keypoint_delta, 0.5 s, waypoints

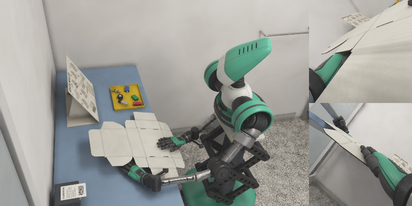R 119 1370 1253, -63 66 -40, -55 -75 -37, 29, tips 55 104 74, 27 142 97, 5 153 102, -18 146 97, -40 124 82. L -73 1351 1079, -34 88 35, 62 48 -62, 28, tips 56 -104 74, 26 -140 101, 4 -153 102, -18 -145 98, -40 -122 87. Base. Camera 2150, 2 62 79, 100 -3 0

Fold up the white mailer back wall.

R480480496539527522521536512t501499501i500501499m499501500r500497503l501492510 L497501499501500500502500502i500497496m500501501r500500500l499498498 B500500500
